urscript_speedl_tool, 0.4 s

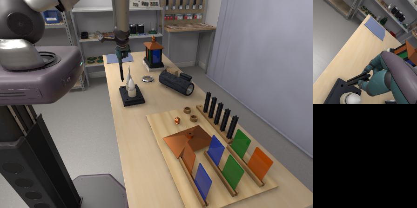R -212 383 986, 0 100 0, -29 0 96, 3, tips 15 34 124, 16 60 125, 6 45 63, -10 42 56, -22 41 51. Base. Camera 578, 0 56 83, 100 -1 0

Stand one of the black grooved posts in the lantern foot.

speedl(in_tool([-0.001, 0.000, 0.048, -0.01, 0.00, -0.01]), a=5)
rq_move(255)
set_thumb([0.000, 0.000, 0.000])
set_index([0.000, 0.000, 0.000])
set_middle([0.000, 0.000, 0.000])
set_ring([0.000, 0.000, 0.000])
set_little([0.000, 0.000, 0.000])
set_base([0.000, 0.000, 0.000])
